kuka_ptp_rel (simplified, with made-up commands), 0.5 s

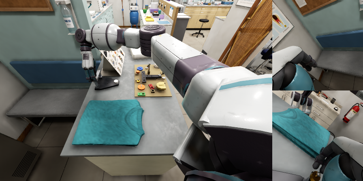R joints 110 38 -95 60 125 -99 -114, 782 -277 115, 0 1 -100, -73 68 0, 32, tips 21 32 153, 34 85 154, 9 84 154. L joints 107 38 -45 106 61 -111 49, 722 176 466, 0 0 -100, -100 0 0, 119, tips 22 14 152, 30 -130 154, 6 -130 154. Torso joints 482. Base. Head -47 45. Camera 171 -58 566, 48 -51 -71, -73 -68 0

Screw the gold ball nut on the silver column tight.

R: PTP_REL {A1 -0.18, A2 -0.19, A3 0.03, A4 -0.02, A5 -0.46, A6 -0.04, A7 -0.34}
R: GRIP(32.3)
L: PTP_REL {A1 -0.08, A2 0.08, A3 0.02, A4 -0.11, A5 0.00, A6 0.13, A7 -0.13}
